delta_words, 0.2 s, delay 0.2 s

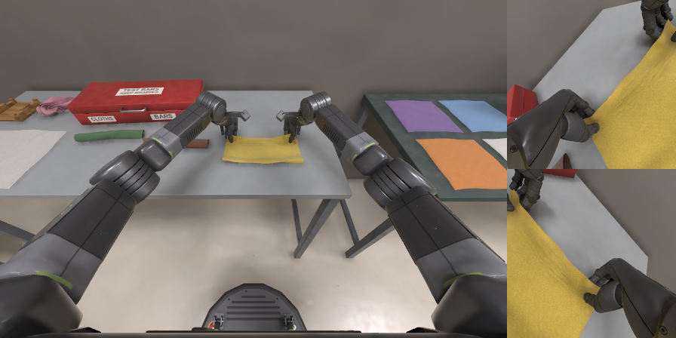R 148 518 590, 2 100 -6, -26 7 96, 4, tips 15 37 124, 21 58 126, 4 56 125, -13 55 122, -28 59 109. L -88 519 590, -2 100 -7, -26 -7 -96, 1, tips 16 -39 124, 21 -55 126, 4 -54 125, -12 -55 122, -28 -56 109. Base. Head 0 49. Camera 1396, 0 77 64, 100 0 0

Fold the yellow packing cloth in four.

R left 4 up 2 away 13 tipaway 5 tipleft 2 open 13t500493500i500506499m500508500r500509500l500507500 L right 3 away 14 tipaway 6 tipright 2 open 13t499506500i501494499m500494500r500493500l500493500 B500500500
